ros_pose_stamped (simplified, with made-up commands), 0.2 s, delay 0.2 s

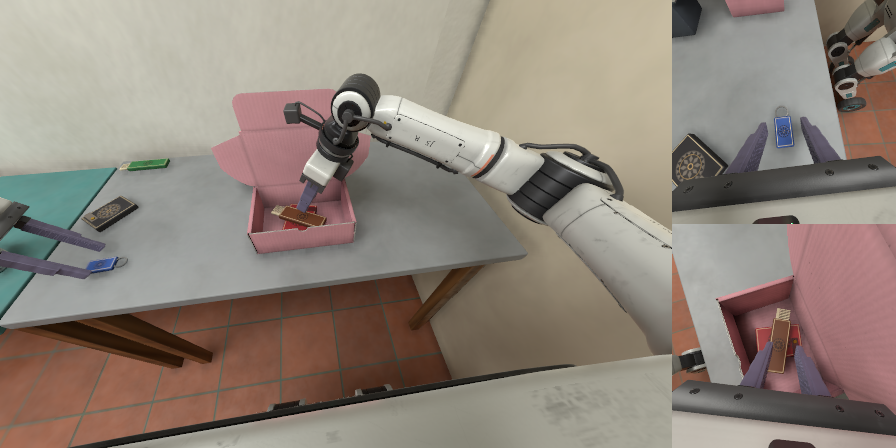R 538 5 90, 22 35 -91, 88 -48 2, 40. L 471 492 37, 4 -55 -84, -100 -8 0, 59. Base. Camera 146 -10 465, 63 -9 -77, -14 -99 0
right_pose: {position: {x: 0.5382, y: 0.0051, z: 0.0897}, orientation: {x: -0.840, y: -0.501, z: -0.187, w: 0.097}}
right_gripper: {position: 0.0398}
left_pose: {position: {x: 0.4705, y: 0.4921, z: 0.0367}, orientation: {x: 0.705, y: -0.649, z: 0.210, w: 0.195}}
left_gripper: {position: 0.0595}
base: {forward: 0.0000, left: 0.0000, turn_left: 0.000}

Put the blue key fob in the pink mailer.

right_pose: {position: {x: 0.5338, y: -0.0877, z: 0.1318}, orientation: {x: -0.808, y: -0.568, z: -0.130, w: 0.092}}
left_pose: {position: {x: 0.4729, y: 0.4886, z: 0.0191}, orientation: {x: 0.703, y: -0.653, z: 0.206, w: 0.193}}
left_gripper: {position: 0.0194}
